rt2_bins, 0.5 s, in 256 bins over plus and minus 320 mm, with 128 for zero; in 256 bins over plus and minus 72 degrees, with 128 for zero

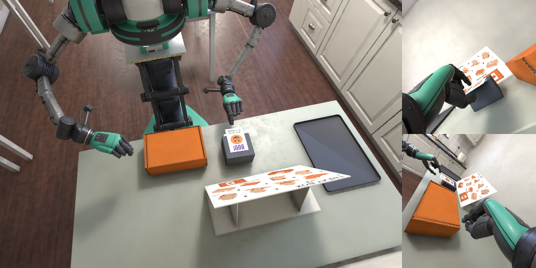R 518 -165 167, 16 35 -92, 35 85 39, 0, tips 13 44 121, 26 51 126, 4 53 125, -10 41 60, -22 40 55. L 430 271 84, 85 -6 -53, -53 5 -85, 13, tips 15 -27 124, 15 -66 126, 6 -44 75, -10 -40 66, -21 -39 60. Base. Camera 961 45 927, -51 8 -86, 21 98 -4

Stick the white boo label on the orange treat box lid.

0 128 128 128 128 128 128 255 130 140 122 125 122 125 128 122 124 128 128 127 128 128 127 140 127 128 128 128 128 221 128 128 128 128 128 128 128 128 128 128 128 128 128 128 128 128 128 128
